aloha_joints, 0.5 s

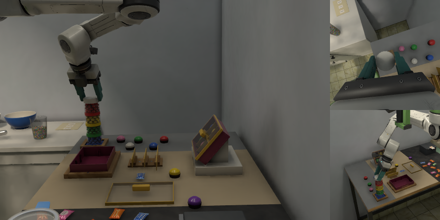R joints 4 90 -107 134 -128 60 59, 498 339 179, 8 49 -87, 99 -15 0, 53. Torso joints 547. Base. Camera 763 -892 403, -1 97 -22, 100 0 -3
[0.077, 1.577, -1.869, 2.344, -2.233, 1.049, 1.037, 0.56, 0.547, 0.000, 0.000, 0.000]

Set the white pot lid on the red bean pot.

[-0.018, 1.459, -1.799, 2.374, -2.328, 1.416, 1.448, 0.45, 0.546, 0.000, 0.000, 0.000]
